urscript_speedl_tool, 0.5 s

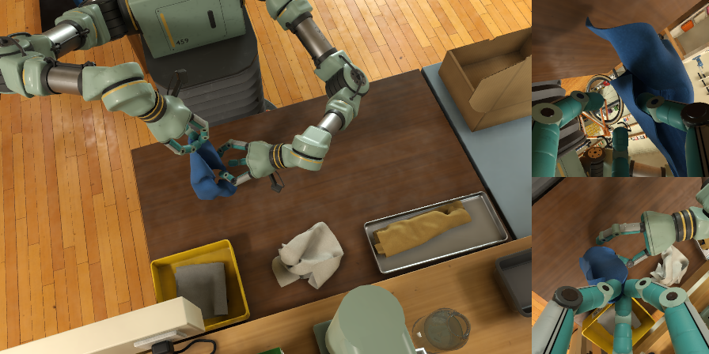R -212 825 474, 32 94 9, 58 -12 -81, 2, tips 0 -7 145, 7 7 146, -6 7 146. L -177 1012 504, -87 47 14, -16 0 -99, 41, tips 0 28 147, 25 -14 147, -25 -14 147. Base. Camera 1953, -7 91 42, 100 7 0

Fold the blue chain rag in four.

speedl(in_tool([0.000, 0.000, 0.000, 0.00, 0.00, 0.00]), a=5) # right
rq_move(255) # right
set_thumb([0.000, 0.000, 0.000]) # right
set_index([0.000, 0.000, 0.000]) # right
set_middle([0.000, 0.000, 0.000]) # right
speedl(in_tool([-0.004, -0.006, 0.010, 0.00, 0.00, 0.00]), a=5) # left
rq_move(207) # left
set_thumb([0.000, -0.016, 0.000]) # left
set_index([-0.014, 0.008, 0.001]) # left
set_middle([0.014, 0.008, 0.001]) # left
set_base([0.000, 0.000, 0.000])
